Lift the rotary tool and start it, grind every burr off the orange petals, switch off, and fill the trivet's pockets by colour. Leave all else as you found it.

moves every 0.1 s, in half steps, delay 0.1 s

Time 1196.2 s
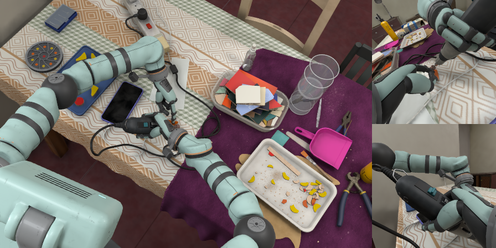C564 R490770374415552505490473596014t509514606i516545602m504535593e558728289 L505786396474592471413491548000t527435580i524408602m504466554e440731378

hold
R502496499502496499500
hold
Li494510503
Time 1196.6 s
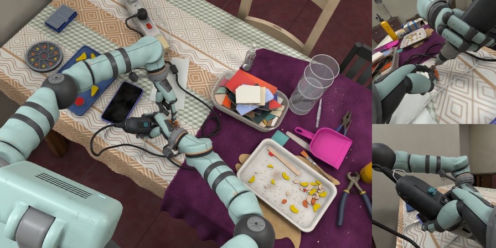C564 R490770374415552504489473596014t510514606i516545602m504535593e558728289 L505786396474592471413491548000t527435580i524408602m504466554e440731378

hold
R500498497500498500500 Li494510502
hold
R502496499
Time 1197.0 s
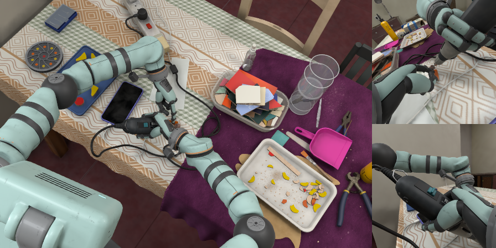C564 R490770374415552504488473595014t510514606i516545602m504535592e558728289 L505786396474592472413491549000t527435580i524408602m504466554e440731378

hold
Li494511503
hold
Li493512503
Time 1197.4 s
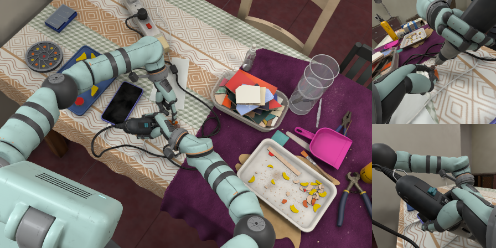C564 R490770374415552504488473595014t510514606i516545602m504535592e558728289 L505786395474592472413491549000t527435580i524408601m504466554e440731378

R500496500
hold
R500496500500498500500
Li494512504
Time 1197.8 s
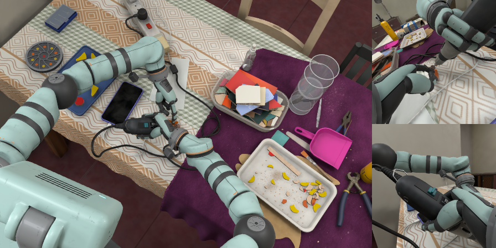C564 R490770374415552504488473595014t510514606i516545602m504535592e558727289 L505786395474592472413491549000t527435580i524408602m504466554e441731378

R502496499
R502496499500498500500
hold
R500496500500498500500
